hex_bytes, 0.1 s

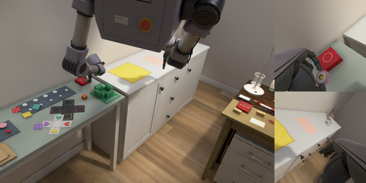R 270 677 1396, 0 100 0, 36 0 93, 96, tips 15 -12 123, 26 105 124, 5 106 125, -16 106 122, -40 102 103. L -273 803 1292, 0 100 0, 74 0 -67, 19, tips 15 -22 109, 23 -68 110, 5 -45 63, -12 -43 56, -28 -40 51. Base. Camera 872, 5 55 83, 100 -10 0

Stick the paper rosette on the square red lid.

80080080080080080000080080080080080080080080080080080080080080080086C6FC82B807800771F5C800800800800800800800800800800800800800800800800800800
